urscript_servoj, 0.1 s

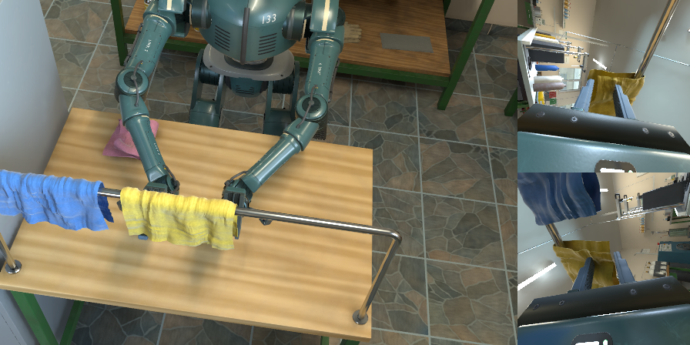R joints 81 12 -104 44 -52 -58 53, 783 -141 1080, 85 0 53, 53 0 -85, 36. L joints 79 0 -98 37 -52 -58 46, 773 41 1087, 85 -1 52, -52 1 85, 35. Torso joints 335. Base. Camera 1474 107 2210, -61 -1 -79, -11 99 7
servoj([1.4174, 0.2106, -1.8210, 0.7646, -0.9093, -1.0146, 0.9281]) # right
rq_move(171) # right
servoj([1.3828, -0.0039, -1.7179, 0.6485, -0.9111, -1.0049, 0.8012]) # left
rq_move(173) # left
set_torso([0.335])
set_base([0.000, 0.000, 0.0000])

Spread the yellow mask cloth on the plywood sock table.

servoj([1.4174, 0.2072, -1.8205, 0.7564, -0.9100, -1.0102, 0.9319]) # right
servoj([1.3842, -0.0080, -1.7177, 0.6392, -0.9123, -1.0002, 0.8052]) # left
set_base([0.000, 0.000, 0.0001])
